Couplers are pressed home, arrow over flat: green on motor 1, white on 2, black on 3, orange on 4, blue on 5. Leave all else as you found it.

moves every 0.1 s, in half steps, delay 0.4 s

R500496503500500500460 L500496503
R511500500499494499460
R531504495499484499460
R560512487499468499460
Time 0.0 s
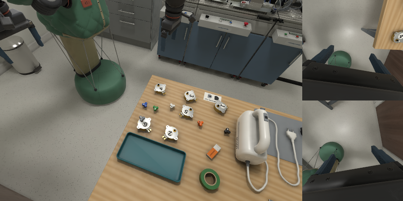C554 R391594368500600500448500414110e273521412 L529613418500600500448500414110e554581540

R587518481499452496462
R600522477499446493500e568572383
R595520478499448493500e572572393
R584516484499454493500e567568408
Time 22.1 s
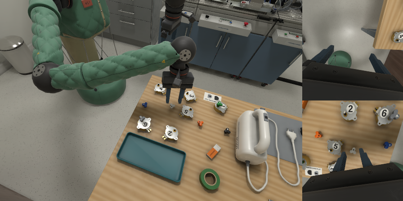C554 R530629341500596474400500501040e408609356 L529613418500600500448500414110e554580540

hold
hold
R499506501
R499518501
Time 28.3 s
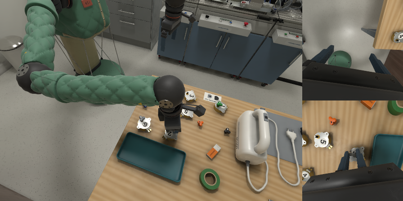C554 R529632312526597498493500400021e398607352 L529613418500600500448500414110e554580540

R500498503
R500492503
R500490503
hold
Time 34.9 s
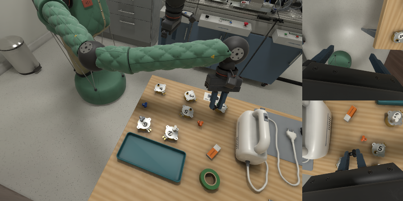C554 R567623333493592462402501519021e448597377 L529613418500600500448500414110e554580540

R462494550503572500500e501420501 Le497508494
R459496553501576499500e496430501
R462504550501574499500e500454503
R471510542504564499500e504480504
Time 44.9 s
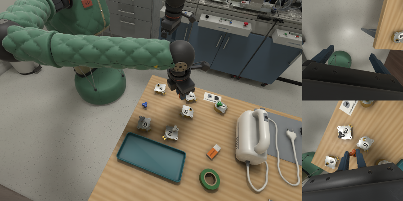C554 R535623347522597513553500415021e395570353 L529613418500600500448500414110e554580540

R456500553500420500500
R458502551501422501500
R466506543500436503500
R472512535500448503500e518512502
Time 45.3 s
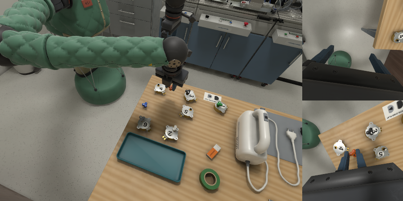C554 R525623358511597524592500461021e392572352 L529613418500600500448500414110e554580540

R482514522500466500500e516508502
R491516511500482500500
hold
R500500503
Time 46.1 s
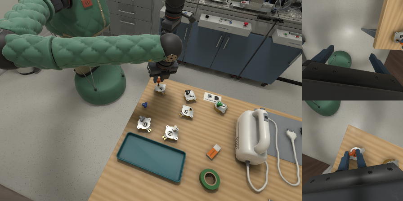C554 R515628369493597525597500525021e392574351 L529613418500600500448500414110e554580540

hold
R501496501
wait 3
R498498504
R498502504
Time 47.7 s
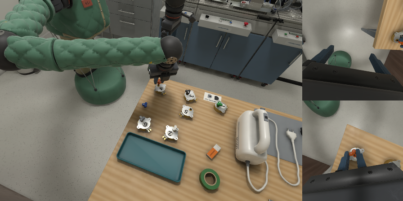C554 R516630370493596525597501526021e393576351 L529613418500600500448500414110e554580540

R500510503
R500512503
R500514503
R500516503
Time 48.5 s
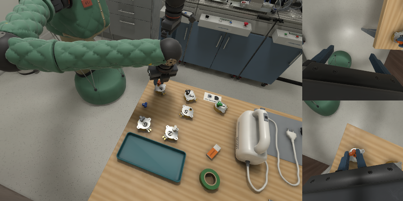C554 R516633370493597525597500526021e392577351 L529613418500600500448500414110e554580540

R500494503
R499490501
hold
hold
hold
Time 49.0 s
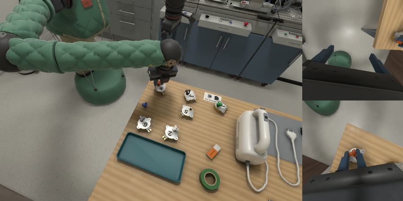C554 R516633370493596525597500526021e393576351 L529613418500600500448500414110e554580540

R500496503
hold
R500498503
R500500503
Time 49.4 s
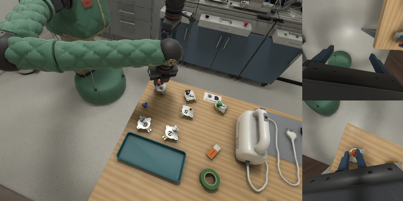C554 R516632369493597525597500526021e392576351 L529613418500600500448500414110e554580540

R500500503500500500519
hold
hold
hold
hold
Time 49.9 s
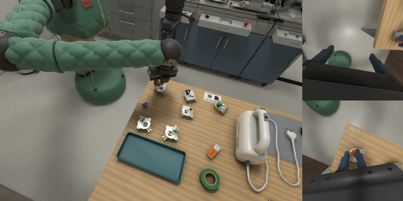C554 R516633370493597525597500526021e392576351 L529613418500600500448500414110e554580540

hold
R497488500
R496472498
R485462478500508500500
R467464448500522500500
R454476425500532500500e458498493
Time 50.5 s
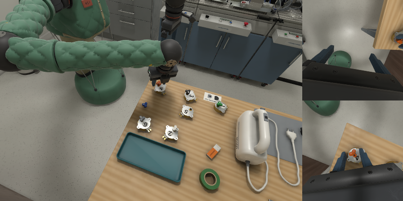C554 R516633369493597525597500526040e392576351 L529613418500600500448500414110e554580540

R447488415500534500500e452500493
R453498421500530500500 L499496501
R458506432499526501500 L500496503
R471512455499520501500
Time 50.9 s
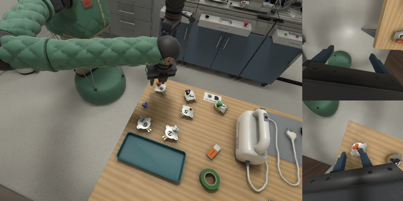C554 R511626361496597526599500515040e384575350 L529613418500600500448500414110e554580540

R486512477499514499500
R494510494
R497502500499502501500
R499498501
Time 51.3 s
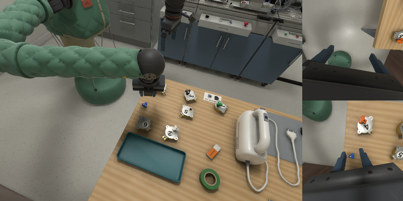C554 R501627345501597526600500493040e374577348 L529613418500600500448500414110e554580540

hold
hold
R500506503
R498518504
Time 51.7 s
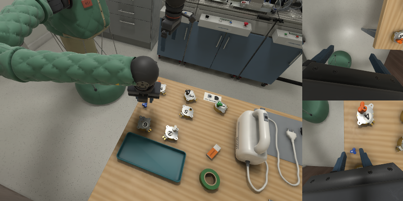C554 R500629343503597526599500488040e373577348 L529613418500600500448500414110e554580540

R498530504e511510500
R499534501
R499524501
R500514503
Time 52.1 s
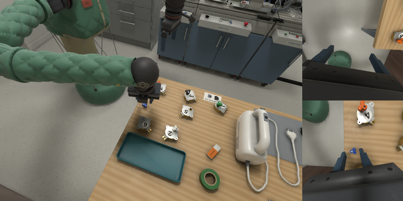C554 R500632343503597525599500488040e373578348 L529613418500600500448500414110e554580540

R500504503
hold
hold
R498496504500500500460
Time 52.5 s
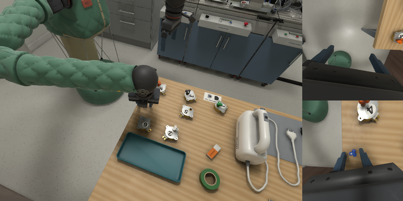C554 R500638342503597526599500488040e373580348 L529613418500600500448500414110e554580540

hold
hold
R499496501
hold
hold
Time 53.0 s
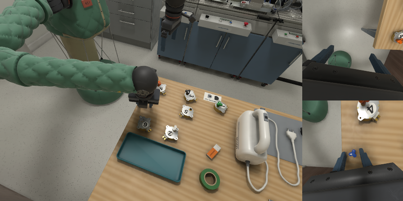C554 R500638343503597526599500488024e373580348 L529613418500600500448500414110e554580540

hold
R500480503500504500500
R503462503500512500500
R513442502499536499500
R530430499499560499500e517478503
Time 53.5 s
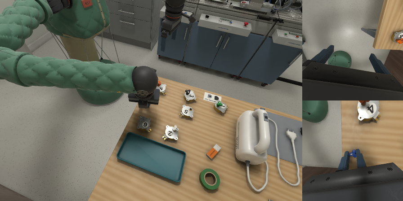C554 R500638343503597526599500488021e373580348 L529613418500600500448500414110e554580540

R555442497500572500500e541478505
R578464495500576500500e565482507
R591484491500580500500e573484510
R592492490499578499500e577490512
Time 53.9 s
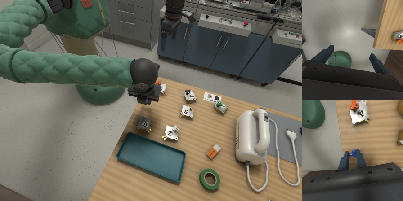C554 R503628342510597524593500463021e372576348 L529613418500600500448500414110e554580540

R592494490499580499500e583490515
R592496490499580499500e590488519
R588496491499576499500e596492522
R586500492499574499500e597492527
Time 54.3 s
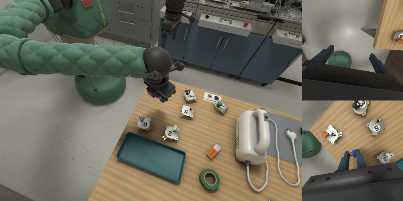C554 R522623340521597515557501418021e384571350 L529613418500600500448500414110e554580540

R574506493499564499500e588498526
R555512494499550499500e576500525
R531516495499532499500e555508517
R513514499499516499500e534514509 L497496503
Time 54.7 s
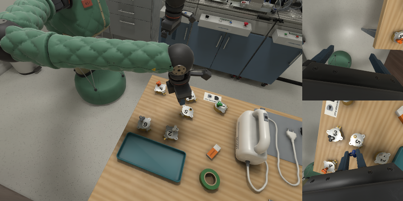C554 R542624338526597501502501400021e401567355 L529613418500600500448500414110e554580540

R501508501e524518505
hold
hold
hold
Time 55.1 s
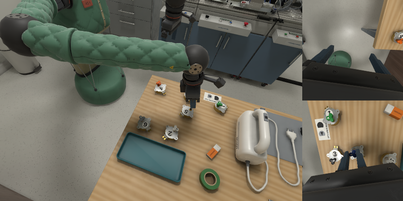C554 R550627336526596494476501403021e409566357 L529613418500600500448500414110e554580540

R497498503
R497502503499500501500
R499504501
R500504503499504501500
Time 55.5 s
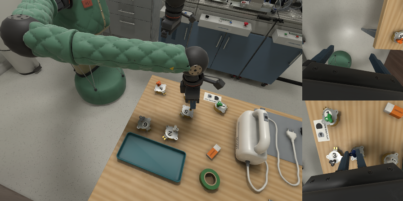C554 R550628336526596494476500403021e410567357 L529613418500600500448500414110e554580540

R498504504500506500500
R498502504500502500500
R497500500500494500500
R499500501500488500500
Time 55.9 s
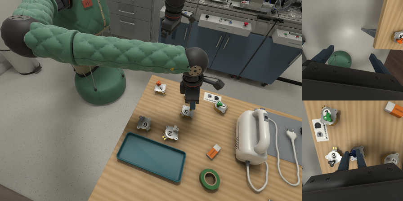C554 R550629336525597493474500403021e410567357 L529613418500600500448500414110e554580540

R501500501500490500500
R501502501500498500500
R500506503500506500500
R498508504
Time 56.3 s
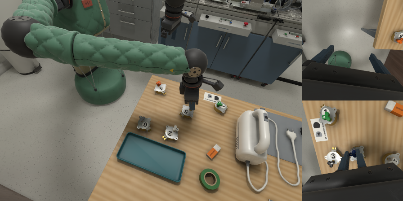C554 R550630336525597494478500403021e410568357 L529613418500600500448500414110e554580540

R498510504
R497512503
R497514503
R497516503
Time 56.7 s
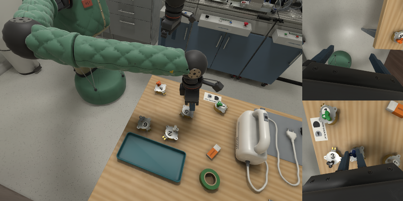C554 R550631336525597494477500403021e410569357 L529613418500600500448500414110e554580540

hold
R500504503
R500500503
R499496501
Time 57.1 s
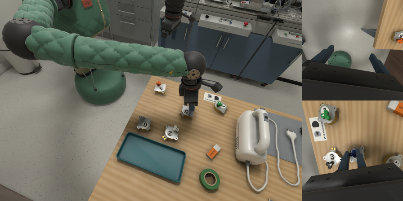C554 R550633336526596494477500403021e410570357 L529613418500600500448500414110e554580540

R499492501
R497490503
R498490504
hold
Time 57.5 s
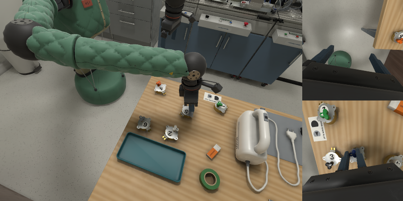C554 R550633336525597494477500403021e410570357 L529613418500600500448500414110e554580540

hold
hold
hold
R500500503
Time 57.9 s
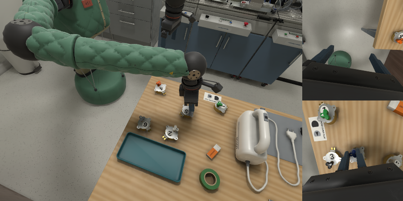C554 R550632336525597494477500403021e410569357 L529613418500600500448500414110e554580540

R500502503500502500519
hold
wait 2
R497494503
R497482503e522500506
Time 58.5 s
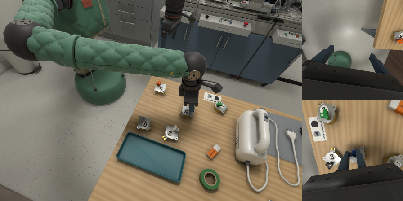C554 R550633336525597494476500403026e410570357 L529613418500600500448500414110e554580540

R497466503e521492508
R496442507e515488507
R491424511e510482507
R483420517e503478506
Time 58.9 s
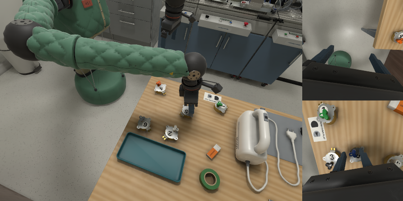C554 R550633336525597494476500403040e410569357 L529613418500600500448500414110e554580540

R475422521e497480503
R474432522e494480503
R475448523
R481462518
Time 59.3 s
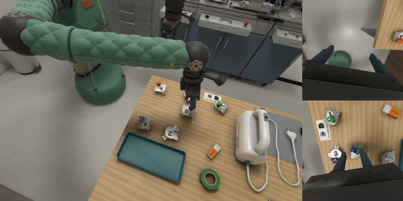C554 R549620337525597494476500403040e407562358 L529613418500600500448500414110e554580540

R487478512
R493488507
hold
hold
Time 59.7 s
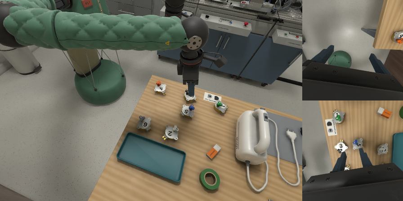C554 R543607342525597494476500403040e402557357 L529613418500600500448500414110e554580540

hold
hold
R498494504
hold
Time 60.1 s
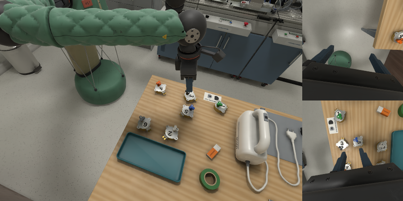C554 R542606342525597494476500403040e401557357 L529613418500600500448500414110e554580540

hold
hold
hold
hold
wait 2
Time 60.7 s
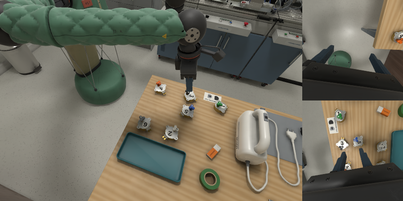C554 R542605343525597494476500403040e401557357 L529613418500600500448500414110e554580540

hold
hold
hold
hold
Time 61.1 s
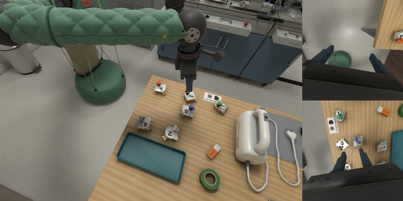C554 R542605343525597494476500403040e401557357 L529613418500600500448500414110e554580540

done
